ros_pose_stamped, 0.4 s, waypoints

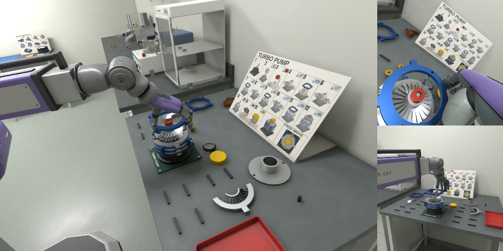R 632 -235 160, -2 7 -100, 97 -25 -4, 93, tips 15 -7 123, 22 107 118, 3 108 121, -12 102 119, -29 100 99. Base. Camera 401 -760 516, 41 73 -54, 83 -54 -11
pose: {position: {x: 0.6317, y: -0.2347, z: 0.1596}, orientation: {x: -0.791, y: -0.610, z: -0.012, w: 0.032}}
gripper: {position: 0.0931}
thumb: {thumb_x: 0.0155, thumb_y: -0.0066, thumb_z: 0.1230}
index: {index_x: 0.0219, index_y: 0.1066, index_z: 0.1178}
middle: {middle_x: 0.0026, middle_y: 0.1078, middle_z: 0.1205}
ring: {ring_x: -0.0123, ring_y: 0.1016, ring_z: 0.1194}
little: {little_x: -0.0286, little_y: 0.0996, little_z: 0.0994}
base: {forward: 0.0000, left: 0.0000, turn_left: 0.000}

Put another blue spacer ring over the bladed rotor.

pose: {position: {x: 0.6306, y: -0.2345, z: 0.1542}, orientation: {x: -0.792, y: -0.610, z: -0.003, w: 0.028}}
gripper: {position: 0.0838}
thumb: {thumb_x: 0.0165, thumb_y: 0.0374, thumb_z: 0.1190}
index: {index_x: 0.0173, index_y: 0.0736, index_z: 0.1229}
middle: {middle_x: 0.0086, middle_y: 0.0928, middle_z: 0.1225}
base: {forward: 0.0001, left: -0.0001, turn_left: 0.000}
